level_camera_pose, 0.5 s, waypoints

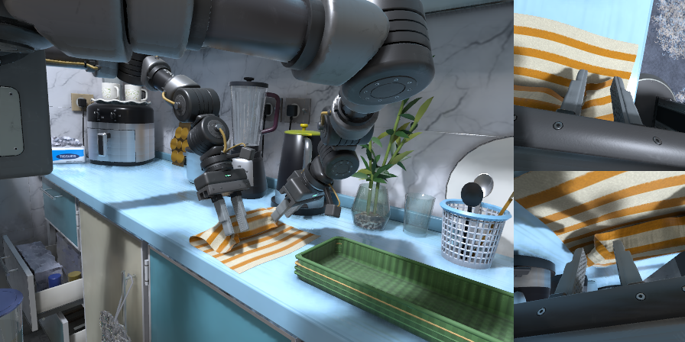R 74 244 748, -46 76 45, -71 0 -71, 35. L -32 243 639, 35 86 -36, -71 -1 -71, 31. Camera 297, 1 19 98, 100 -5 0
R519561437454576545429500429035 L492561410535586464429499429031

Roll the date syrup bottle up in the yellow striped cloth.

R516548433455584532455510411049 L478546418546576453429499429031
